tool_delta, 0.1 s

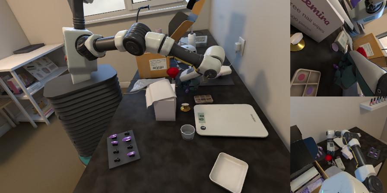R 155 436 675, 9 96 26, -90 -3 44, 7, tips 18 31 107, 18 62 107, 7 44 74, -10 40 66, -21 39 60. Base. Camera 1195, -9 55 83, 99 16 0

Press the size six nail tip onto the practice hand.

R501505504498500498499t500500500i500500500m500500500r500500500l500500500 B500500500
